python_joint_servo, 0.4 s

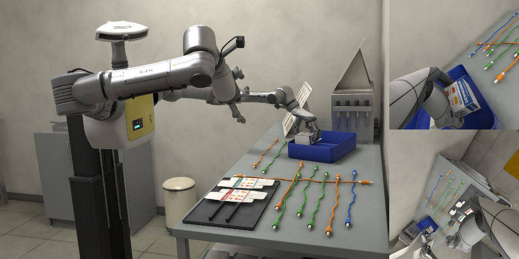R joints 75 84 -64 77 -34 80 -80, 627 -297 435, 7 100 -5, 11 -6 -99, 62, tips 15 28 134, 25 64 135, 5 150 123, -11 65 131. L joints 33 71 -32 91 74 -50 8, 692 502 89, 5 -5 -100, -97 24 -6, 63, tips 12 -11 134, 26 -89 135, 7 -90 135, -11 -46 60. Torso joints 732. Base. Camera 945 -1412 563, -38 90 -21, 92 37 -7
right.servo_j([1.314, 1.458, -1.116, 1.342, -0.596, 1.392, -1.390])
right.gripper.move(0.062)
right.move_thumb(0.015, 0.028, 0.134)
right.move_index(0.025, 0.064, 0.135)
right.move_middle(0.005, 0.150, 0.123)
right.move_ring(-0.011, 0.065, 0.131)
left.servo_j([0.578, 1.246, -0.557, 1.597, 1.284, -0.877, 0.143])
left.gripper.move(0.063)
left.move_thumb(0.012, -0.011, 0.134)
left.move_index(0.026, -0.089, 0.135)
left.move_middle(0.007, -0.090, 0.135)
left.move_ring(-0.011, -0.046, 0.060)
torso.move(0.732)
base.move(0.000, 0.000, 0.000)

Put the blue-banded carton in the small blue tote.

right.servo_j([1.311, 1.459, -1.116, 1.345, -0.595, 1.389, -1.392])
right.gripper.move(0.063)
left.servo_j([0.525, 1.202, -0.595, 1.578, 1.220, -0.793, 0.151])
left.gripper.move(0.048)
left.move_thumb(0.007, -0.029, 0.132)
left.move_index(0.026, -0.082, 0.135)
left.move_middle(0.007, -0.080, 0.133)
left.move_ring(-0.011, -0.045, 0.061)
torso.move(0.734)
